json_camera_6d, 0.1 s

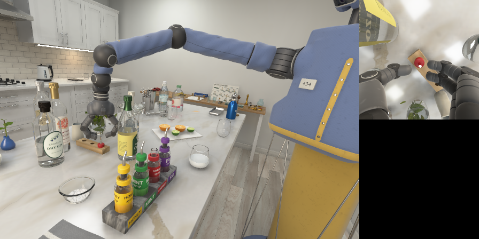R -358 81 826, -12 95 28, -90 1 -44, 32, tips 0 -28 158, 15 27 160, -15 27 161. Base. Camera 423, 9 -95 -29
{"arm": {"position": [-0.358, 0.081, 0.826], "rotation": [0.420, 0.304, -0.855, -0.899, 0.014, -0.437], "gripper": 0.032, "thumb": [0.000, -0.028, 0.158], "index": [0.015, 0.027, 0.160], "middle": [-0.015, 0.027, 0.161]}, "base": [0.000, 0.000, 0.000]}

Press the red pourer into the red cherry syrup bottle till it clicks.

{"arm": {"position": [-0.359, 0.103, 0.832], "rotation": [0.420, 0.303, -0.855, -0.899, 0.012, -0.437], "gripper": 0.032, "thumb": [0.000, -0.028, 0.158], "index": [0.015, 0.027, 0.160], "middle": [-0.015, 0.027, 0.161]}, "base": [0.000, 0.000, 0.000]}
